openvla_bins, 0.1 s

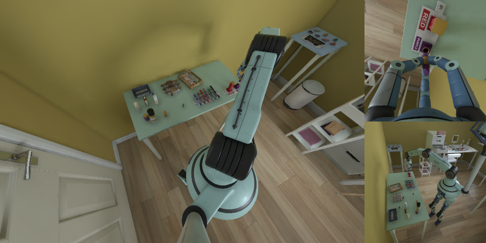R 439 -326 888, 0 47 88, -28 -85 45, 9, tips 0 -11 146, 12 7 146, -11 6 146. Base. Camera 744, 0 -47 -88

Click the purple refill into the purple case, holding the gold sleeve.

128 129 131 127 128 128 28 128 128 128 128 128 128 128 128 128 128 128 128
